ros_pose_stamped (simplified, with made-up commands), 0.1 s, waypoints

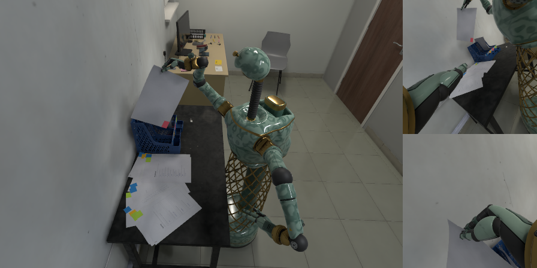R 372 -341 620, 94 10 -33, 15 -98 14, 0, tips 14 31 106, 17 39 104, 2 40 105. L 261 382 227, -15 -39 -91, -53 81 -26, 25, tips 46 -87 62, 22 -121 81, 4 -129 85. Camera 696 653 1102, -37 -66 -66, -88 47 2
right_pose: {position: {x: 0.3717, y: -0.3408, z: 0.6200}, orientation: {x: 0.808, y: 0.102, z: 0.580, w: 0.012}}
right_gripper: {position: 0.0000}
right_thumb: {thumb_x: 0.0138, thumb_y: 0.0314, thumb_z: 0.1062}
right_index: {index_x: 0.0166, index_y: 0.0394, index_z: 0.1045}
right_middle: {middle_x: 0.0025, middle_y: 0.0401, middle_z: 0.1053}
left_pose: {position: {x: 0.2614, y: 0.3817, z: 0.2275}, orientation: {x: 0.256, y: -0.943, z: 0.171, w: 0.128}}
left_gripper: {position: 0.0249}
left_thumb: {thumb_x: 0.0462, thumb_y: -0.0871, thumb_z: 0.0620}
left_index: {index_x: 0.0224, index_y: -0.1206, index_z: 0.0814}
left_middle: {middle_x: 0.0037, middle_y: -0.1286, middle_z: 0.0854}

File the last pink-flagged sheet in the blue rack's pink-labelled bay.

right_pose: {position: {x: 0.3430, y: -0.4131, z: 0.6250}, orientation: {x: 0.822, y: 0.013, z: 0.570, w: 0.014}}
right_thumb: {thumb_x: 0.0137, thumb_y: 0.0470, thumb_z: 0.1012}
right_index: {index_x: 0.0170, index_y: 0.0349, index_z: 0.1021}
right_middle: {middle_x: 0.0033, middle_y: 0.0367, middle_z: 0.1037}
left_pose: {position: {x: 0.2614, y: 0.3820, z: 0.2276}, orientation: {x: 0.256, y: -0.943, z: 0.171, w: 0.128}}
left_gripper: {position: 0.0245}
left_thumb: {thumb_x: 0.0463, thumb_y: -0.0871, thumb_z: 0.0620}
left_index: {index_x: 0.0230, index_y: -0.1202, index_z: 0.0812}
left_middle: {middle_x: 0.0038, middle_y: -0.1286, middle_z: 0.0853}
